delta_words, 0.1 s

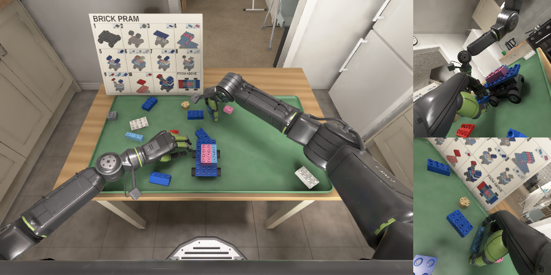R 19 567 526, 0 100 0, -34 0 94, 55, tips 15 -1 124, 15 95 125, 7 44 74, -10 40 66, -21 39 59. L -68 544 327, 61 71 35, -62 70 -35, 12, tips 15 -33 124, 24 -60 125, 6 -60 125, -10 -40 66, -22 -39 59. Base. Head 0 55. Camera 593, 0 82 57, 100 0 0

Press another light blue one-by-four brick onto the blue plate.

R right 0 tipaway 0 close 2t501503500i500497500m500500500r500500500l500500499 L right 0 close 1t501499499i500500500m500501500r500500500l500500501 B500500500 E501500
